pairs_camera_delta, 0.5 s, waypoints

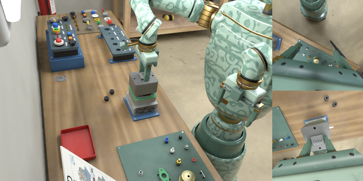R 32 -63 942, -6 75 66, -33 -63 70, 41. L 323 70 787, -7 76 65, 59 56 -58, 110. Base. Camera 740, 6 -76 -65

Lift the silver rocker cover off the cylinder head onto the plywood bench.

R: position x=-1 y=-62 z=-31 rotation rx=+0.0 ry=-0.1 rz=+0.0 grip=-10 | L: position x=+1 y=-1 z=+0 rotation rx=-0.3 ry=+0.2 rz=-0.3
